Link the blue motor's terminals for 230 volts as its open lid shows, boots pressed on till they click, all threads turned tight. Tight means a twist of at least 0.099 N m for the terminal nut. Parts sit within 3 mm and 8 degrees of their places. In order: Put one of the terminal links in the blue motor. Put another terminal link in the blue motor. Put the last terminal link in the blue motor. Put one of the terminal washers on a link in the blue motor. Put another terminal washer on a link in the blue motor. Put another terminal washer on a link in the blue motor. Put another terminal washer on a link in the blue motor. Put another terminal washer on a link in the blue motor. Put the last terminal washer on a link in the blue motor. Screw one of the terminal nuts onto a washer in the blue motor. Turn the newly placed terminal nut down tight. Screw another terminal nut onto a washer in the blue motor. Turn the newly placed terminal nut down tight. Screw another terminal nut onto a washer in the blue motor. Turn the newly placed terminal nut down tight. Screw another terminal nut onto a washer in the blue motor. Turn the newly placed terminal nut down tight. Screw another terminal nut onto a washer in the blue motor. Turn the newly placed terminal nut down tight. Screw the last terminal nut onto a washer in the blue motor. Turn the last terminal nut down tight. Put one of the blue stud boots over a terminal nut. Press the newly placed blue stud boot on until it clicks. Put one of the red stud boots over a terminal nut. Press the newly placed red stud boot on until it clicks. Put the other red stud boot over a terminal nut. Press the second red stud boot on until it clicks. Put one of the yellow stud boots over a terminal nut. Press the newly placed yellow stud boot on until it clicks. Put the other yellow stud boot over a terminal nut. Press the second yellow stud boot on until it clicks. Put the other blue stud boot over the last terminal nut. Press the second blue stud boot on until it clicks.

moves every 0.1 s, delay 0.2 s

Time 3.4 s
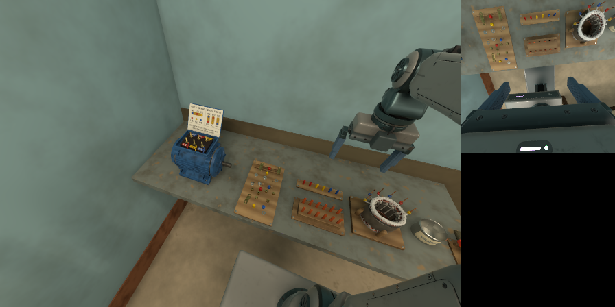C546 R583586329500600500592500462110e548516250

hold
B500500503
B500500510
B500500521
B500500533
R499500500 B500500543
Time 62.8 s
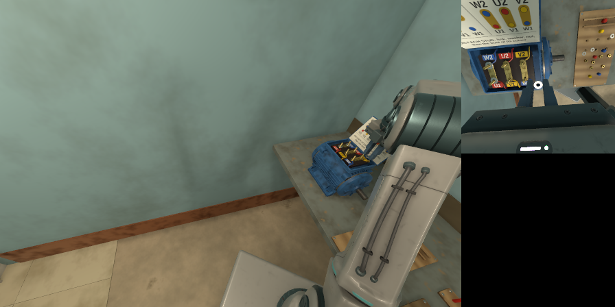C546 R632621374501600500524500403017e578544310

R504514524
R503512514
R501507506
hold
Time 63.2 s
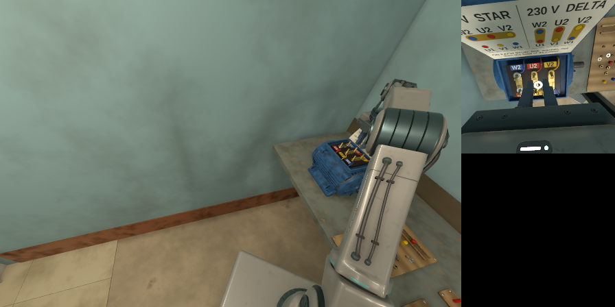C546 R633625387501600500524500403017e582554318

hold
R500499500
hold
R501501500
R502502500
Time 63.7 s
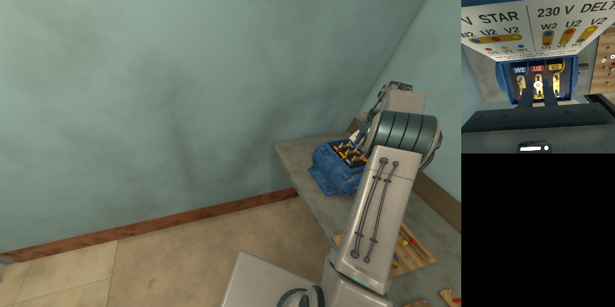C546 R634626388501600500524500403017e582555318

R502503500
R501504500
R500505500
R500505500
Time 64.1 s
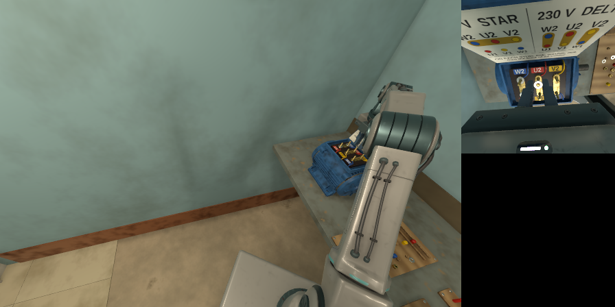C546 R634628388501600500524500403017e582555318

R500505500
R500505500
R500506500
R500505500
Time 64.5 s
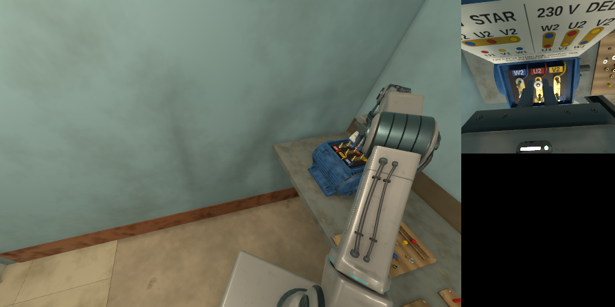C546 R634630388501600500524500403017e582556319

R500505500
R500506500
R500506500
R500505500
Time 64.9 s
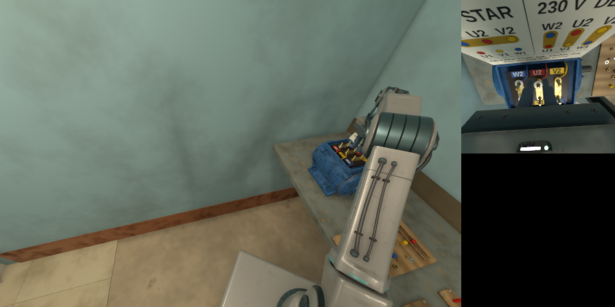C546 R634632388501600500524500403017e582556319

R500505500
R500505499
hold
hold
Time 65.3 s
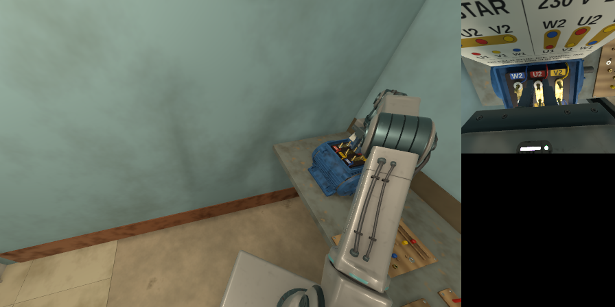C546 R634634388501600500524500403017e583557319

hold
hold
R500500500500500500510
R500500500500500500508
hold
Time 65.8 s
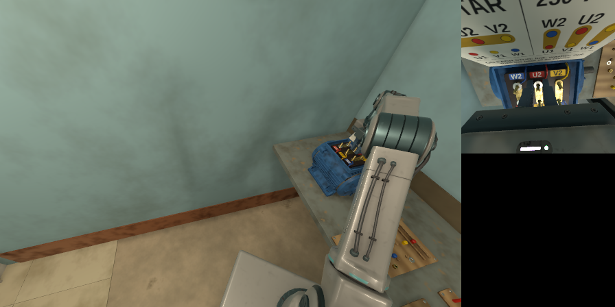C546 R634634388501600500524500403018e583557319

hold
hold
hold
hold
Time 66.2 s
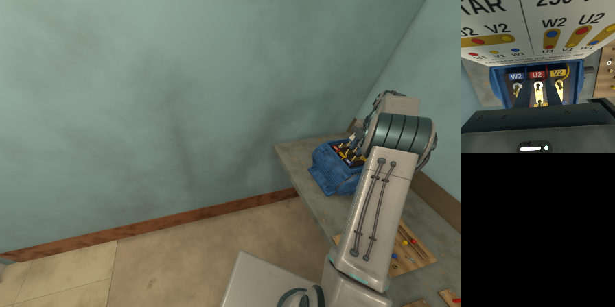C546 R634634388501600500524500403025e583557319

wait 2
R500492500
R500483499
R501472493
R502468483500501500500
R505473466500503500500
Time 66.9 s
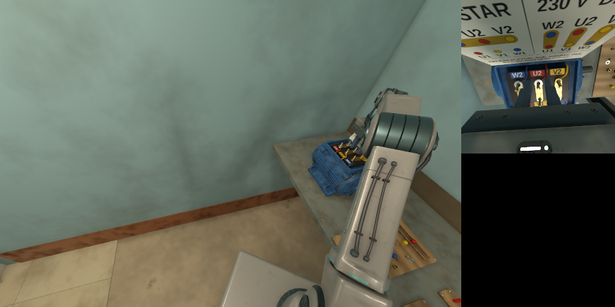C546 R634630388501600500524500403025e582554318

R507483451500504501500
R509496443500504501500
R509506442500505500500
R508516444499506500500
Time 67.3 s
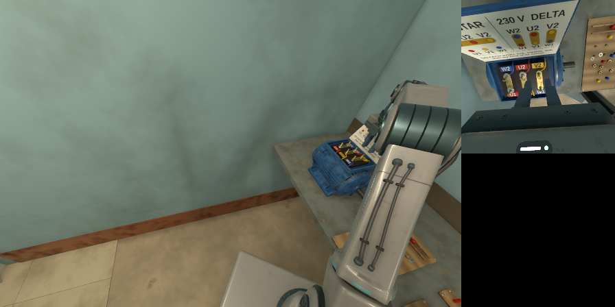C546 R637621370501600501520501402025e580542306

R508521446499506500500
R508527449499507500500
R508531451500507500500
R507536454500507500500
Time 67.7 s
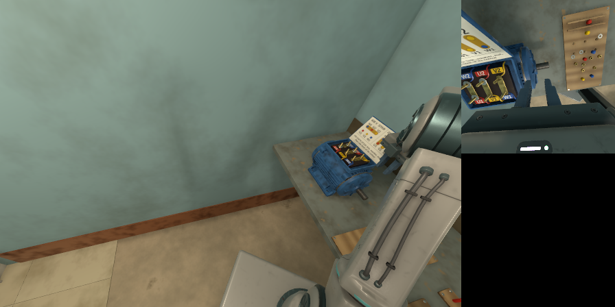C546 R640628350501600500513500401025e579534296

R507539457500507500500
R506543461499507501500
R505547464500507500500
R504550469500506500500
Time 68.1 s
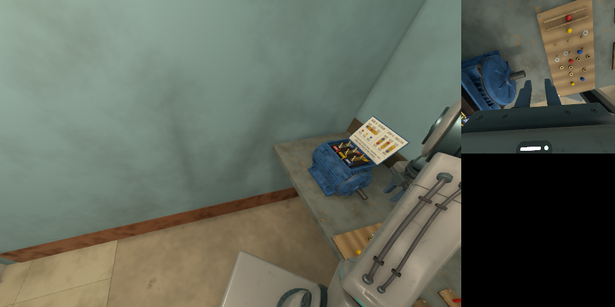C546 R643643331501600500502500400025e583534294

R503551475500505500500
R502547483500505500500
R502541489500504500500
R501530494500503500500
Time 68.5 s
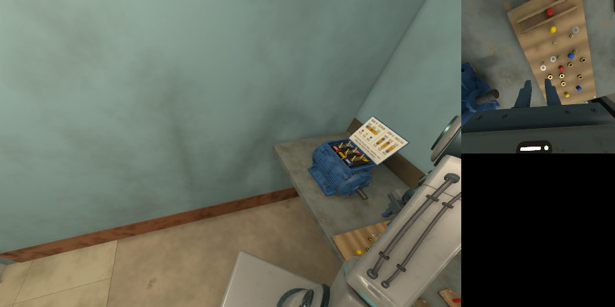C546 R645666319500600500493500400025e592541296

R500520498
R500510500
hold
R500500500
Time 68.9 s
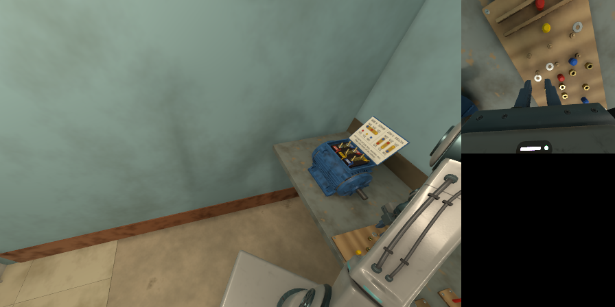C546 R645675317500600500490500400025e597546299

hold
R500500500
R499505501
R499510501
R499513500
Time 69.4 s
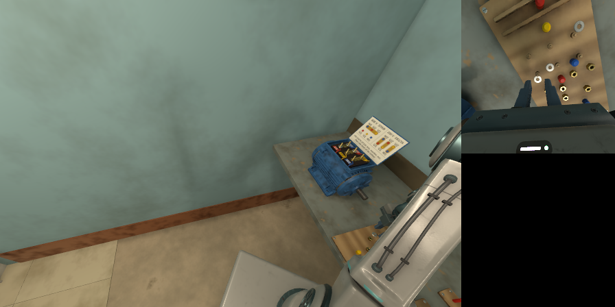C546 R645677317500600500490500400025e597546299

R500513500
R500511500
R500508500
hold
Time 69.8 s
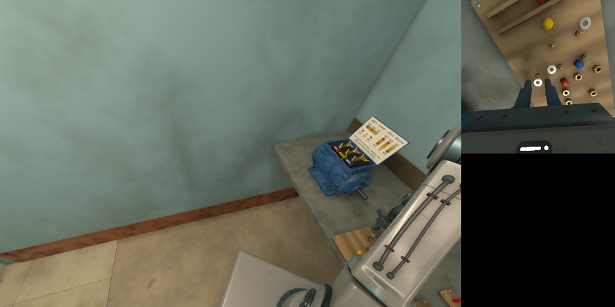C546 R645682318500600500490500400025e600550300

hold
R500500500500500500475
hold
hold
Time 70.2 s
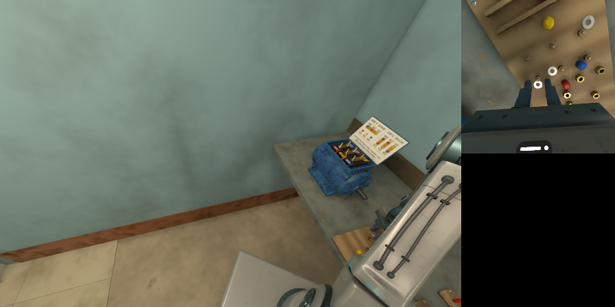C546 R645682318500600500490500400016e600550300

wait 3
R500493500
R500483501
R499470503
R498460506
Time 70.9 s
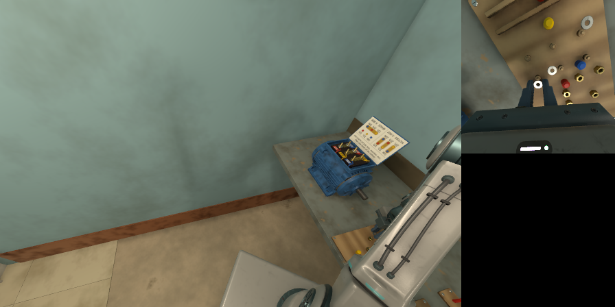C546 R645678318500600500490500400016e599548300

R496452511
R495448515
R494448521
R493450526
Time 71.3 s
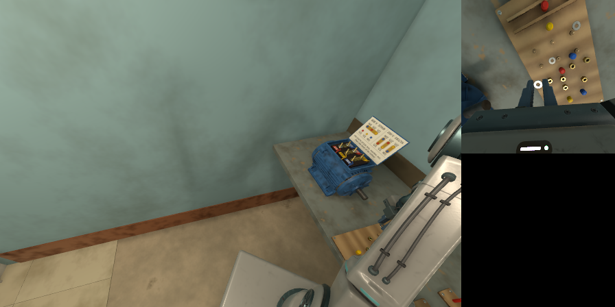C546 R644661322500600500490500400016e588539296

R492453531
R490455534
R489459538
R488463541
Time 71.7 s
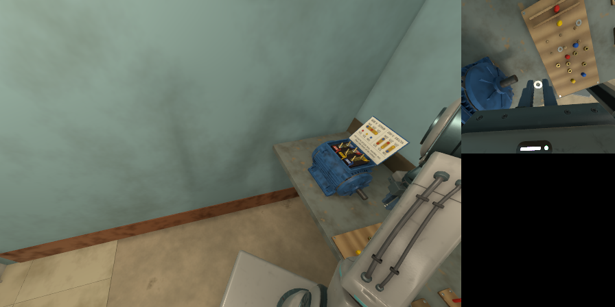C546 R640641334500600500490500400016e579533294

R486467545
R485471548
R485477550
R485484552500500499500
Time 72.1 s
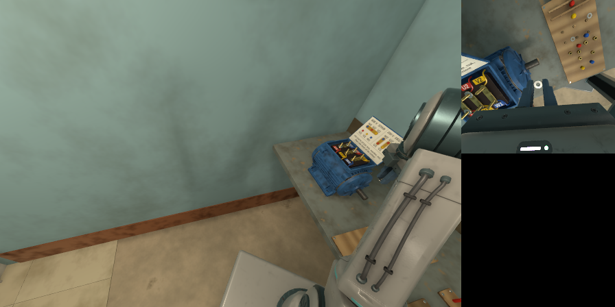C546 R634626352500600500490500400016e574534298

R485491553
R484498553
R486506546
R489512538
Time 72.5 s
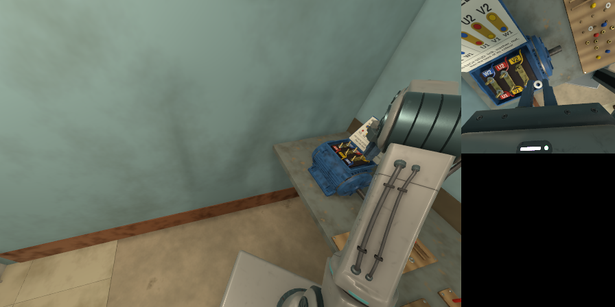C546 R628622373501600500490500400016e573541308

R492512526
R495510516
R498505507
hold
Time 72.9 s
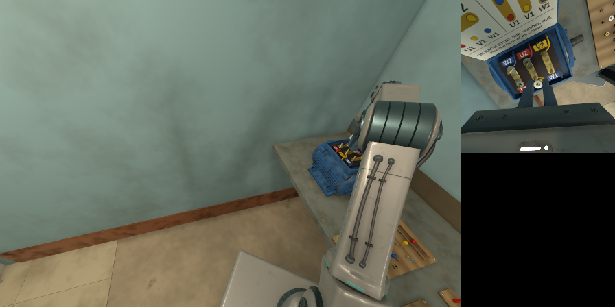C546 R624626385501600500490500400016e573548316

hold
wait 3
R501501500
R501502500
R501504500
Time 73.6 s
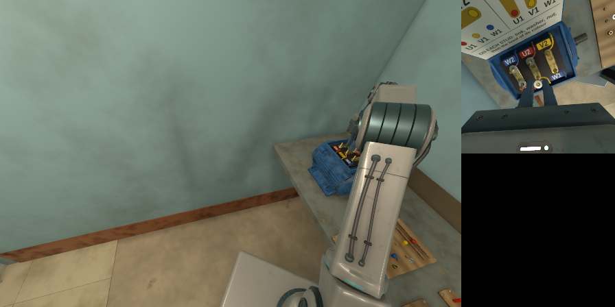C546 R624627386501600500490500400016e574548316

R501505500
R500505500
R500505499
R500505499
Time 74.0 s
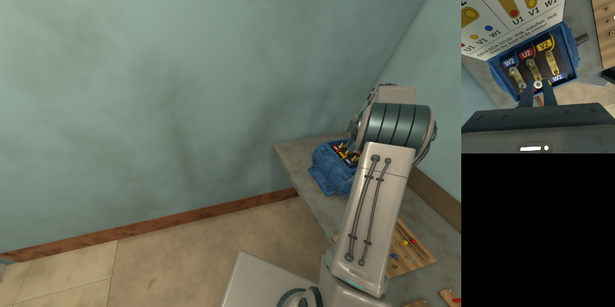C546 R625628386501600500490500400016e574549317

R500506500
R500506500
R500505500
R500505500
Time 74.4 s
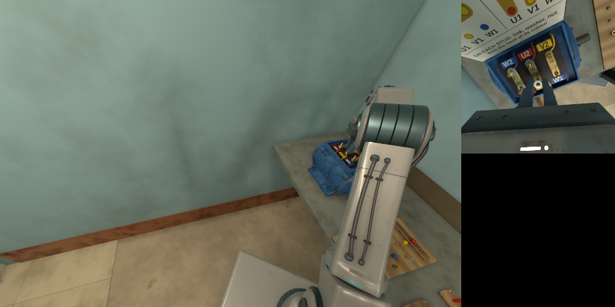C546 R624631385501600500490500400016e574550317

R500505500
R500505500
R500505500
R500505500
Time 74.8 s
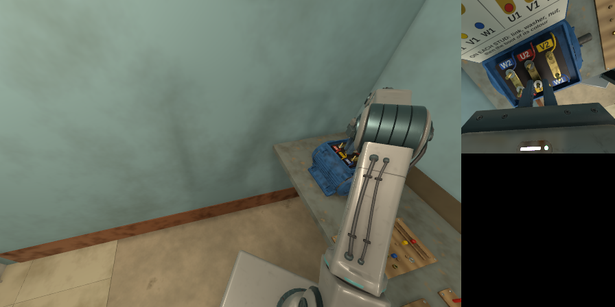C546 R624633385501600500490500400016e574550317

R500505500
hold
hold
R500501500500500501510
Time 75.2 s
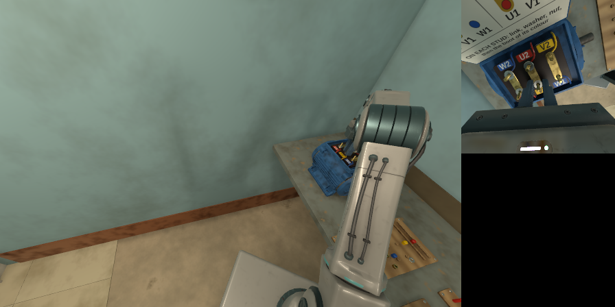C546 R624634386501600500490500400016e574551318

R500501500500500501509
R500501500500500500500
hold
hold
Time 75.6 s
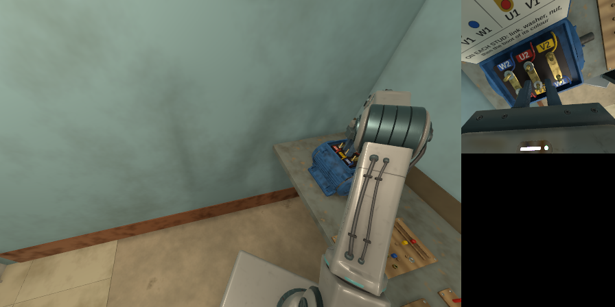C546 R624634386500600500490500400025e574551318

hold
R500493500
R501484499
R503472494500501500500
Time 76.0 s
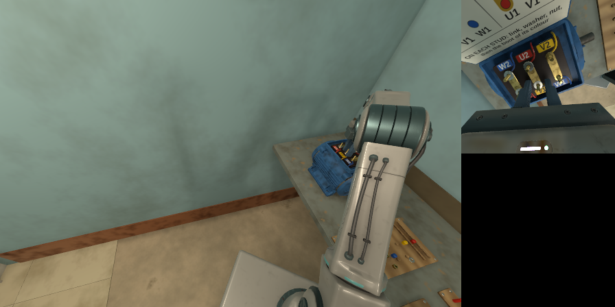C546 R624633385501600500490500400025e574550318

R506468487
R513474472500502500500
R520486457500504500500
R524497449500505500500
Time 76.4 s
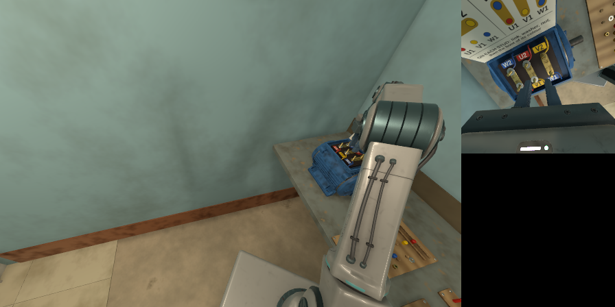C546 R627623380501600500489500401025e574545312

R524505448500506500500
R523512449500507500500
R523516450500507500500
R523518450499508500500
